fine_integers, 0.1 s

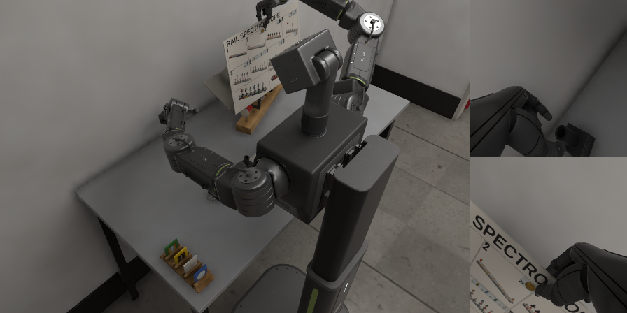R 535 -411 433, 0 0 -100, 100 1 0, 0, tips 15 32 105, 20 42 105, 7 42 104, -9 36 47, -18 35 43. L 697 -47 78, 8 -2 -100, -95 29 -8, 22, tips 13 -15 105, 13 -62 106, 6 -37 62, -9 -34 55, -18 -33 50. Base. Camera -297 689 1113, 47 -53 -71, -75 -66 -1
53469,-41094,43293,22041,22340,39,0,1510,3198,10467,2010,4215,10536,677,4210,10368,-891,3596,4730,-1826,3499,4283,69700,-4687,7763,-18452,24764,-996,2154,1252,-1547,10451,1268,-6247,10569,569,-3675,6169,-853,-3390,5512,-1818,-3290,4961,0,0,0

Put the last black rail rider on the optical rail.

53446,-41065,43394,22033,22333,39,27,1997,5664,9310,1472,2578,9676,446,3418,9884,-910,3621,4723,-1777,3452,4328,69614,-4799,6602,-18446,24755,-1050,2105,1262,-1463,10450,1268,-6240,10571,568,-3624,6118,-858,-3384,5468,-1790,-3294,4964,-7,-13,0
